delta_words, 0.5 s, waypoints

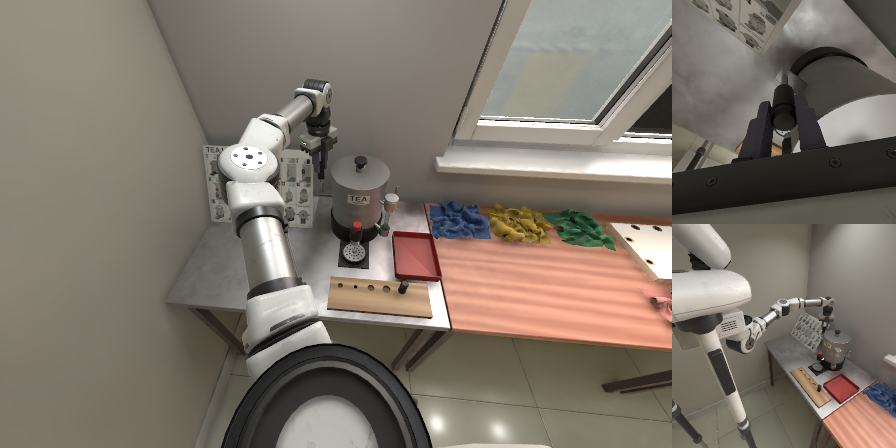R -51 466 670, 0 100 0, 70 0 71, 23. Base. Camera 742, 0 74 67, 100 0 0

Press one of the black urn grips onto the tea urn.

R down 10 cw 1 close 23
